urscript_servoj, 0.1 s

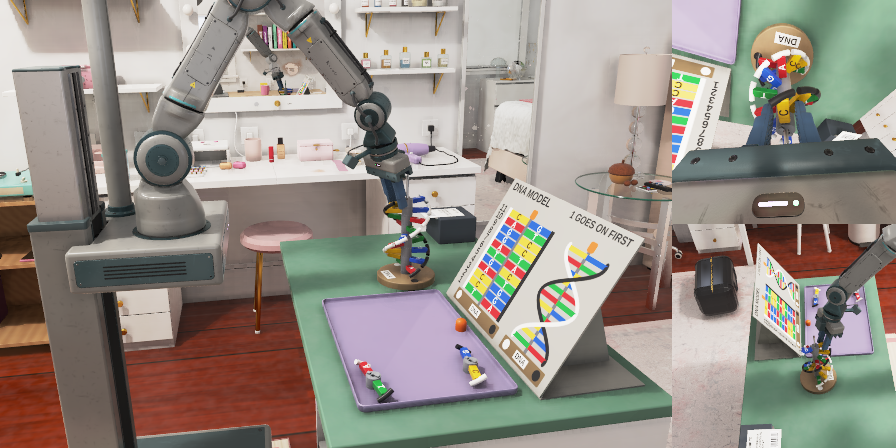R joints -4 25 -5 116 28 24 -51, 566 28 952, 28 15 -95, -45 89 0, 26. Torso joints 533. Base. Camera 259 -1268 1319, 12 95 -30, 99 -13 -2
servoj([-0.0666, 0.4413, -0.0942, 2.0323, 0.4827, 0.4219, -0.8927])
rq_move(195)
set_torso([0.533])
set_base([0.000, 0.000, 0.0000])

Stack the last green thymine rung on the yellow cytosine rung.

servoj([-0.0820, 0.4098, -0.1125, 2.0312, 0.4622, 0.4527, -0.8689])
set_base([0.000, 0.000, 0.0002])
